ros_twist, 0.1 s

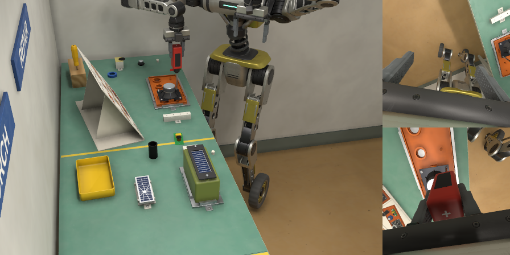R 294 -176 205, 1 0 -100, -70 71 -1, 42. L 355 191 386, 0 0 -100, 0 -100 0, 110. Base. Camera 2006 805 1090, -74 -39 -54, -47 88 1

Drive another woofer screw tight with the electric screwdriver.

right_twist: {linear: {x: 0.000, y: 0.000, z: 0.000}, angular: {x: 0.00, y: 0.00, z: 0.00}}
right_gripper: {position: 0.032}
left_twist: {linear: {x: 0.000, y: 0.000, z: 0.000}, angular: {x: 0.00, y: 0.00, z: 0.00}}
left_gripper: {position: 0.110}
cmd_vel: {linear: {x: 0.000, y: 0.000}, angular: {z: 0.00}}
